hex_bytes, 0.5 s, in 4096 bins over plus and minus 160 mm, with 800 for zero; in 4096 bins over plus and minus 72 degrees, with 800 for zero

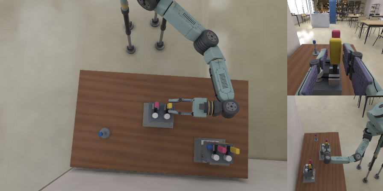R 134 900 57, -98 16 6, 6 0 100, 35. Base. Camera 1146, 0 99 12, 100 0 0

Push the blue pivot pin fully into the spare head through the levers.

90381A7227FE7F67F49A7800800800
